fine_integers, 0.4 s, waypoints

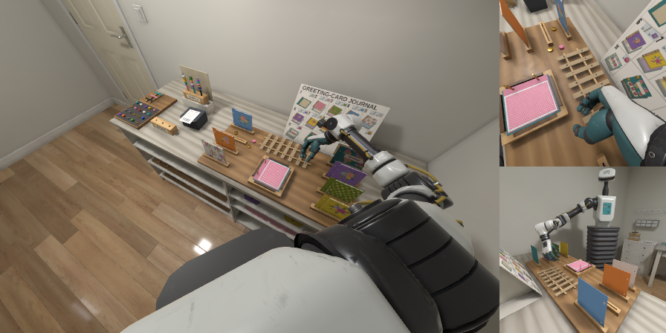R 382 -478 114, -28 50 -82, 90 -15 -40, 25, tips 15 26 124, 24 66 125, 6 67 125, -10 40 66, -21 39 60. Base. Head -25 55. Camera 56 -37 733, 52 -24 -82, -42 -91 0
38200,-47830,11426,-20158,-15398,-1138,2521,1501,2649,12424,2358,6650,12535,624,6691,12516,-973,4034,6617,-2142,3901,6000,0,0,0,-4376,9602

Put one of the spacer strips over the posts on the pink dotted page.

40908,-52641,9788,-16540,-24673,-489,2494,1513,2644,12421,2362,6656,12533,627,6642,12537,-978,4056,6618,-2124,3901,6012,7,-14,4,-4373,9599
